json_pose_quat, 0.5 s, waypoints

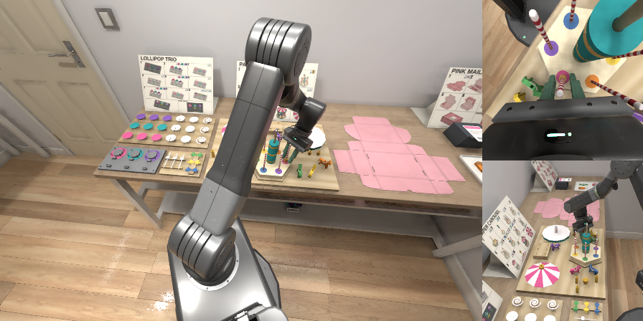R 310 -416 70, -8 33 -94, 97 26 1, 27. Camera -98 -32 685, 59 -24 -77, -38 -92 0
{"arm": {"position": [0.310, -0.416, 0.070], "rotation": [0.135, -0.599, -0.782, -0.107], "gripper": 0.027}}

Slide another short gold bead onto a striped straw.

{"arm": {"position": [0.310, -0.416, 0.088], "gripper": 0.023}}
